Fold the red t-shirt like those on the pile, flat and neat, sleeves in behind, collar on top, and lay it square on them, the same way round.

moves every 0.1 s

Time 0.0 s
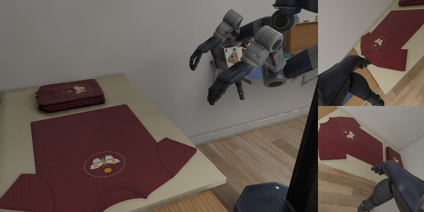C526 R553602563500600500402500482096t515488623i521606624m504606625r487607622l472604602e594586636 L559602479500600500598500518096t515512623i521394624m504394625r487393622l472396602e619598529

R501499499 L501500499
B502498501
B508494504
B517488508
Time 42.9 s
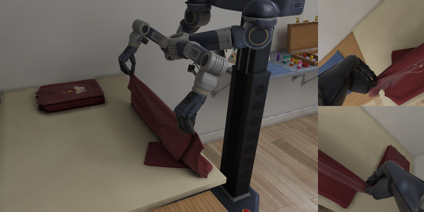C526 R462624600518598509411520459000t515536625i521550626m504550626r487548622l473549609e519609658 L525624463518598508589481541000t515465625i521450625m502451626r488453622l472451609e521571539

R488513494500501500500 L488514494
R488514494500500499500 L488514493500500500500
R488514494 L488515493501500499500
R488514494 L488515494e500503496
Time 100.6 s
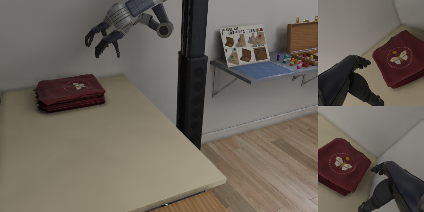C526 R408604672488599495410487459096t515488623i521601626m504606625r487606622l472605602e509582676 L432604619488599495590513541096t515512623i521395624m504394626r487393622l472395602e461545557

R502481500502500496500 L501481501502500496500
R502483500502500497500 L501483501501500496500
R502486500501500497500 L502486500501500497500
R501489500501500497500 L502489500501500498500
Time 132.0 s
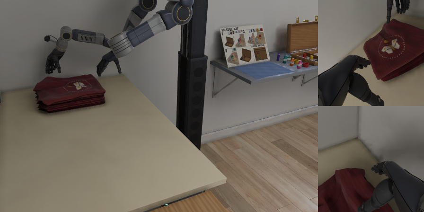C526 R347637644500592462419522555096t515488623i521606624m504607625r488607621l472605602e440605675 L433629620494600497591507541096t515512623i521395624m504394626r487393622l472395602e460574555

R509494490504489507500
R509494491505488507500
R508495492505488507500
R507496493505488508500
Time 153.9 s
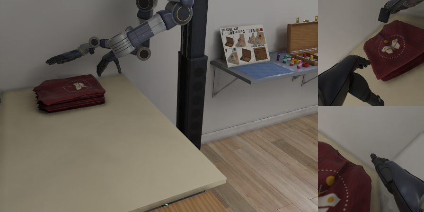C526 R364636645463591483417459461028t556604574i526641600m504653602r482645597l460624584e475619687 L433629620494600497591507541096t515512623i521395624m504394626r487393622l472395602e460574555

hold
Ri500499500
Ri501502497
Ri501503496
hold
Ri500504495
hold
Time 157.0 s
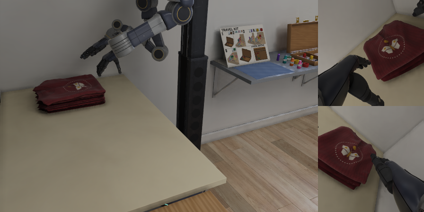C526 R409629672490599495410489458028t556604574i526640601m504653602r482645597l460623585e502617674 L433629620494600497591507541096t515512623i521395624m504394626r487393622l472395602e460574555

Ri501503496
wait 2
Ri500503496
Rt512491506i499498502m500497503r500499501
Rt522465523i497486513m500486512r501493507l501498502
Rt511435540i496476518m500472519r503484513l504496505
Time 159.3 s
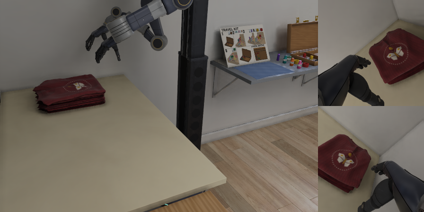C526 R409610672490599496410489458096t515488623i521606624m505607625r487607622l472604602e501600673 L433610620493600497591507541096t515512623i521395624m504394626r487393622l472395602e460556555

R502480500e500480500 L501480500e500480500
R501480499e499480501 L502480500e500480499
R501480499e500480501 L502480500e500480500
R501481500e500480500 L501481500e500480500
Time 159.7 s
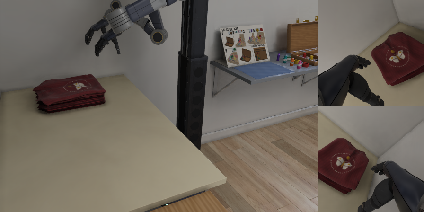C526 R409601672490599495410489458096t515488623i521606624m505607625r487607622l472604602e501591674 L433601620493600497591507541096t515512623i521395624m504394626r487393622l472395602e460547555

R501484501e502479498 L501485500e501481500
R501490500e503484498 L501491500e501487500
hold
hold
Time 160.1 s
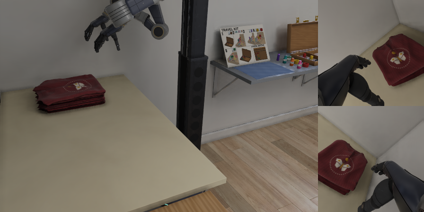C526 R409597672490599495410489458096t515488623i521606624m505607625r487607622l472604602e502584673 L433597620494600497591507541096t515512623i521395624m504394626r487393622l472395602e460542555

hold
L501498500
hold
hold
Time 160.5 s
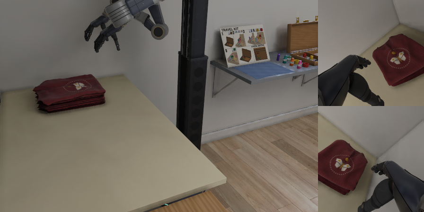C526 R409597672490599495410489458096t515488623i521606624m505607625r487607622l472604602e502584673 L433597620494600497591507541096t515512623i521395624m504394626r487393622l472395602e460542555

hold
hold
hold
hold
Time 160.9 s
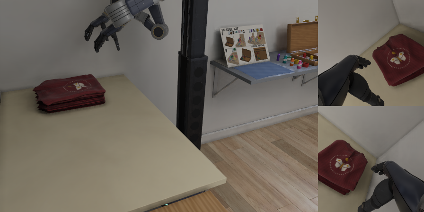C526 R409596672490599495410489458096t515488623i521606624m505607625r487607622l472604602e502584673 L433596620494600497591507541096t515512623i521395624m504394626r487393622l472395602e460542555

hold
hold
hold
hold
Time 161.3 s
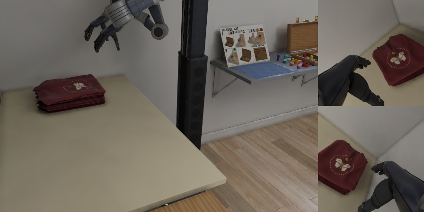C526 R409596672490599495410489458096t515488623i521606624m505607625r487607622l472604602e502584673 L433596620494600497591507541096t515512623i521395624m504394626r487393622l472395602e460542555

done
